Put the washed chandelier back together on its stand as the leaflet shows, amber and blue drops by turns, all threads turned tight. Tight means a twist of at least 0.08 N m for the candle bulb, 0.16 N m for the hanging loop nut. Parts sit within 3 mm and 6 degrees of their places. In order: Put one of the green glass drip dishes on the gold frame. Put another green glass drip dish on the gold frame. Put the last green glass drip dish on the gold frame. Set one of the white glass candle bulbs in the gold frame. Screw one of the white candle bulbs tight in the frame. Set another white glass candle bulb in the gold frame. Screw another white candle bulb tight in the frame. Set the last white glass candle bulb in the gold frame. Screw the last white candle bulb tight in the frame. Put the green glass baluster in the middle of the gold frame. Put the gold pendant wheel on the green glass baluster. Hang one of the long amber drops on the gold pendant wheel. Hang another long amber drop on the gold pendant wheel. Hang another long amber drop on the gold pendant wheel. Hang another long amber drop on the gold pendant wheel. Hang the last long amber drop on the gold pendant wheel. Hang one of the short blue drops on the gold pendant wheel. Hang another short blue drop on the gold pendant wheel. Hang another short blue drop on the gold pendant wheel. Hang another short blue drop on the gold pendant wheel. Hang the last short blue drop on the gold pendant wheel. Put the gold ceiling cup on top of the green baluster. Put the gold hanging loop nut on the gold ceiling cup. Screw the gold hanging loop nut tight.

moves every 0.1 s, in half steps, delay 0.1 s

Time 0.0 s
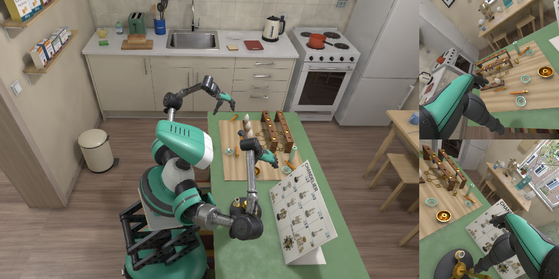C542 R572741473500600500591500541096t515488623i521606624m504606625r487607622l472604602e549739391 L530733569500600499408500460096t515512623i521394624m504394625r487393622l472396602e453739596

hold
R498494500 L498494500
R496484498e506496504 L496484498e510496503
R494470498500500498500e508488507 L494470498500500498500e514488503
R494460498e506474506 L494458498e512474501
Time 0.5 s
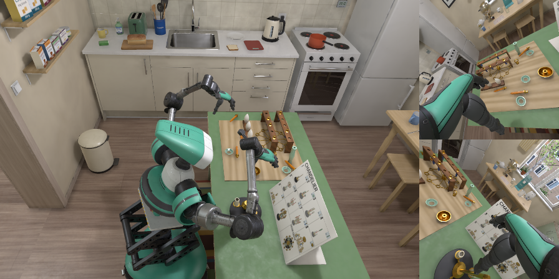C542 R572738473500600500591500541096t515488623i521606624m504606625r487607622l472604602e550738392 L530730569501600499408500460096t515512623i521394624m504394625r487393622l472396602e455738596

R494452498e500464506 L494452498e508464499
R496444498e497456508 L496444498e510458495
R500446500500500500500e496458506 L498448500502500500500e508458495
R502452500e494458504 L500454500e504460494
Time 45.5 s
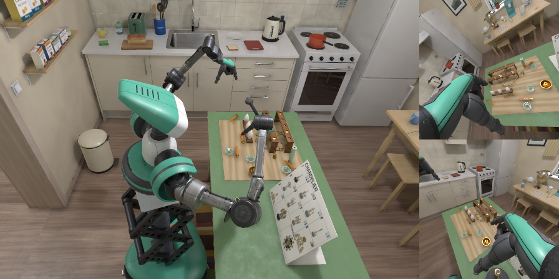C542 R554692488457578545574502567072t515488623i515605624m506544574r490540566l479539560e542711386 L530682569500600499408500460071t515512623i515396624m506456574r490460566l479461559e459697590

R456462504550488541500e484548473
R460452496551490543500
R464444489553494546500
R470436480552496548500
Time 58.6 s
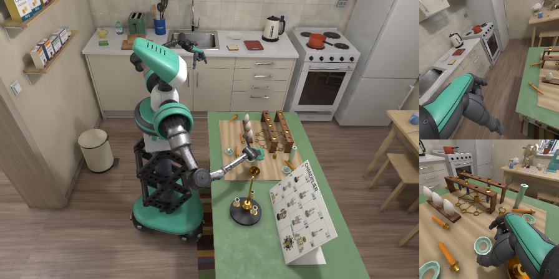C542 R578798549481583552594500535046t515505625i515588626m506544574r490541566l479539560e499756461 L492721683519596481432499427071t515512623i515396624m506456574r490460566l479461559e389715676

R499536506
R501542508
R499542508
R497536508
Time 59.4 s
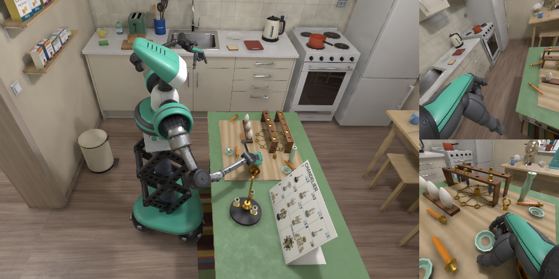C542 R578810552480583552594500535046t515505625i515588626m506544574r490541566l479539560e498761465 L492721683519596481432499427071t515512623i515396624m506456574r490460566l479461559e389715676

R500500500
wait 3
Rt500501500i500498500
Rt500506500i500492500
Rt500510500i500490500
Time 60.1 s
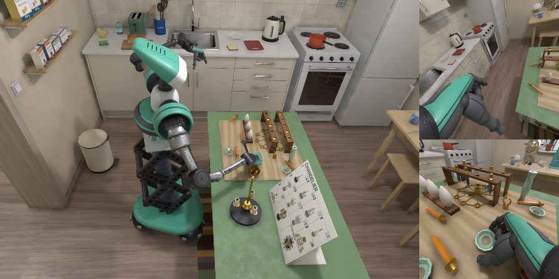C542 R578811552480583552594500535043t515506625i515586626m506544574r490541566l479539560e498761465 L492721683519596481432499427071t515512623i515396624m506456574r490460566l479461559e389715676

Ri500496500
Rt500502500i500497500
Rt500497500
Rt500499500i500496500m500500499r500500499l500500499
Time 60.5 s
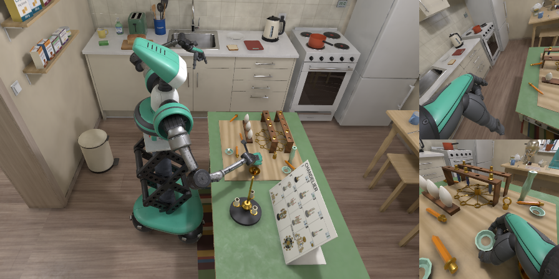C542 R578811552480583552594500535035t515512625i515580626m506544574r490541566l479539560e498761465 L492721683519596481432499427071t515512623i515396624m506456574r490460566l479461559e389715676

Rt500501500m501500498r500500498l500501498
Ri500497500m501500497r500500497
Rt500503500i500497500l500501498
R500498500m500500498
R500488500t500504499
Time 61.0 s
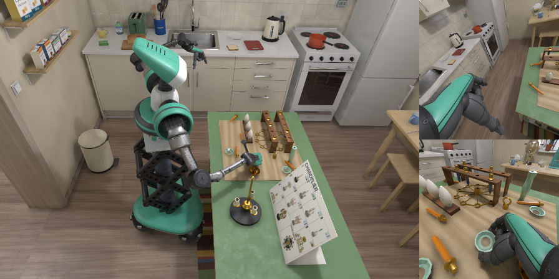C542 R578811552480583552594500535033t515512625i515577626m507544571r491541563l478540557e498761465 L492721683519596481432499427071t515512623i515396624m506456574r490460566l479461559e389715676

R500474500i500497499r499500499
R502460496l501500499
R505456491i500497500
R505460491t500502500
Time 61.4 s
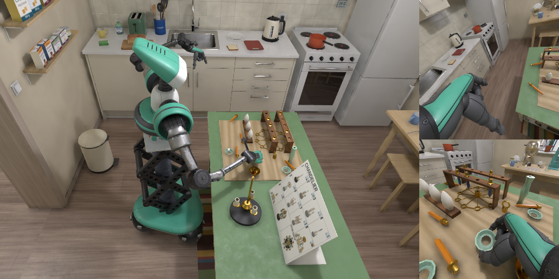C542 R578804551481583552594500535030t515514624i515575625m506544570r490541562l479540557e499758464 L492721683519596481432499427071t515512623i515396624m506456574r490460566l479461559e389715676

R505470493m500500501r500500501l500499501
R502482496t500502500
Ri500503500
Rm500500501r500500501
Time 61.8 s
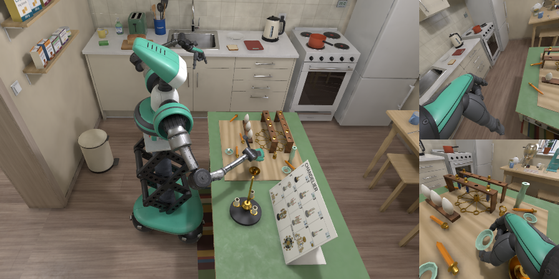C542 R579800550481583552594500535028t515516624i515575626m506544571r490540563l478539557e499757462 L492721683519596481432499427071t515512623i515396624m506456574r490460566l479461559e389715676

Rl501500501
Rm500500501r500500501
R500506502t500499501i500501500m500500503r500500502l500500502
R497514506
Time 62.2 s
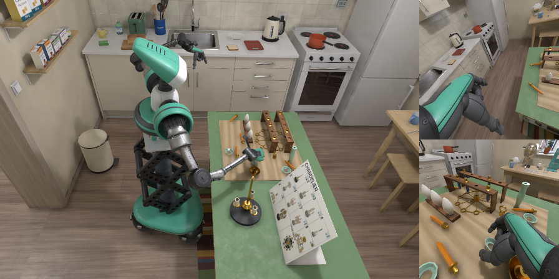C542 R579800550480583552594500535029t515516624i515577626m506544573r490540565l479539559e499757463 L492721683519596481432499427071t515512623i515396624m506456574r490460566l479461559e389715676

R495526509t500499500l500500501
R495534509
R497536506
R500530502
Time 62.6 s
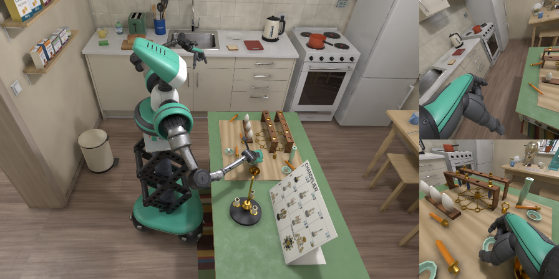C542 R578806552480583552594500535030t515515624i515578626m506544575r490540566l478539560e498760465 L492721683519596481432499427071t515512623i515396624m506456574r490460566l479461559e389715676

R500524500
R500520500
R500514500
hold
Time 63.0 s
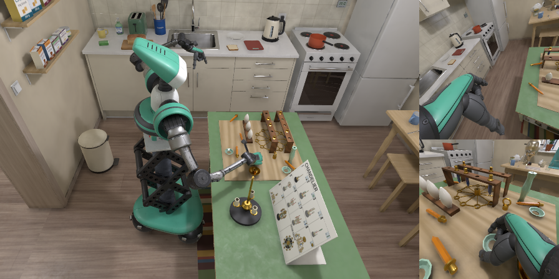C542 R578811552480583552594500535030t515515624i515578626m506544575r490540566l478539560e498761466 L492721683519596481432499427071t515512623i515396624m506456574r490460566l479461559e389715676

hold
hold
Rt500495500i500506500
Rt500493500i500507500
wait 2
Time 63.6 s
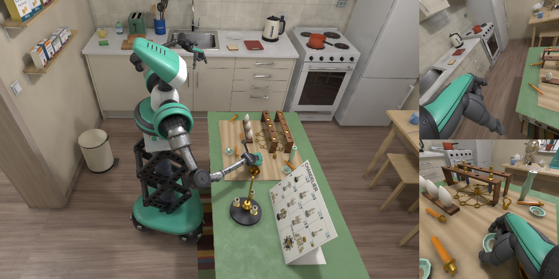C542 R578811552480583552594500535038t515510624i515584626m506544575r490540566l478539560e498761466 L492721683519596481432499427071t515512623i515396624m506456574r490460566l479461559e389715676

hold
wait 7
R500500500498496500500
R500498498496492500500
R502498498492488497500
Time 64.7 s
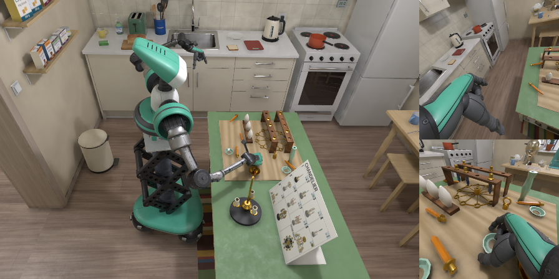C542 R578811552480584551593500537040t515509624i515585626m506544575r490540566l478539560e499761466 L492721683519596481432499427071t515512623i515396624m506456574r490460566l479461559e389715676

R502496496491484495500
R503498494491482495500
R503498492491482495500
R503500492492484497500
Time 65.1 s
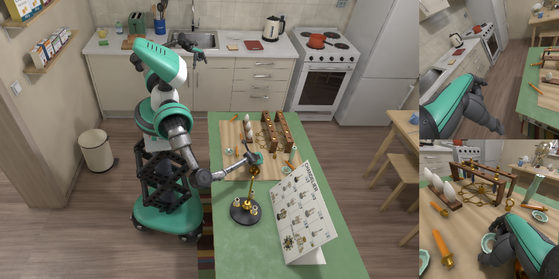C542 R578811550477587543588500547040t515509624i515585626m506544575r490540566l478539560e501760467 L492721683519596481432499427071t515512623i515396624m506456574r490460566l479461559e389715676

R503498492494488497500
R503498488496492500500
R506500485
R505500489
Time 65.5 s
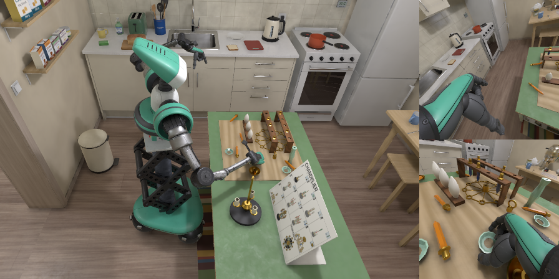C542 R579811548475589538584501554040t515509624i515585626m506544575r490540566l478539560e503759467 L492721683519596481432499427071t515512623i515396624m506456574r490460566l479461559e389715676

hold
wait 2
Rt500505500i500496500
hold
Rt500505500i500496500
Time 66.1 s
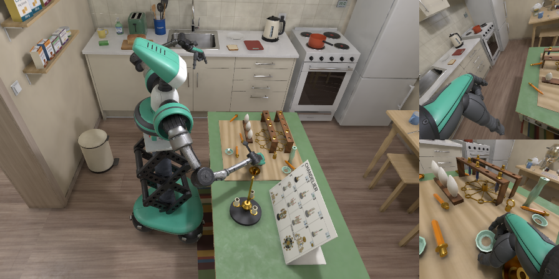C542 R579811547475589538584501554037t515511624i515583626m506544575r490540566l478539560e503759467 L492721683519596481432499427071t515512623i515396624m506456574r490460566l479461559e389715676

Rt500504500m500500499l501500499
Rt500501500l501500500
Rt500501500i500497500
Rm500500498r500500498l500500499
Rt500502500i500496500m500500497l500500498
R500494500t500503500r500500497
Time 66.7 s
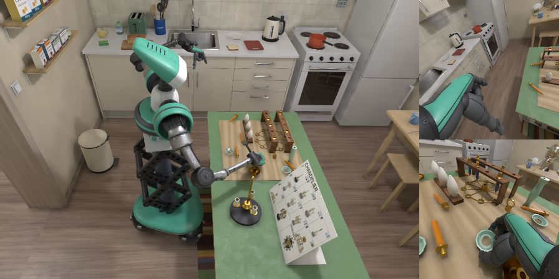C542 R579811547475589538584501554033t515514624i515580626m506544573r490540565l479539559e503759467 L492721683519596481432499427071t515512623i515396624m506456574r490460566l479461559e389715676

R500482500
R500468498t500502500i500499500
R503456494r500501500
R505456493t500501500m500500501r500500501
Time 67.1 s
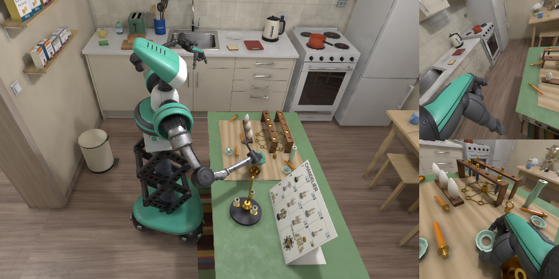C542 R579807547475589538584501554032t515514624i515579626m506544571r490540563l479539557e503757465 L492721683519596481432499427071t515512623i515396624m506456574r490460566l479461559e389715676

R505464493
R505478494r500500501l500500501
R502488496m500500501r500500501
Rt500501500
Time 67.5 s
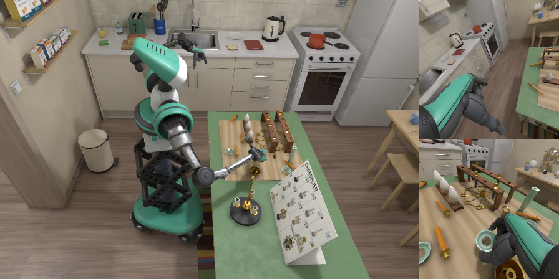C542 R580800546475589538584501554033t515514624i515579626m506544572r490540564l479539558e504755464 L492721683519596481432499427071t515512623i515396624m506456574r490460566l479461559e389715676

hold
hold
R503488494m500500501
R508472487r500500501
R517454476
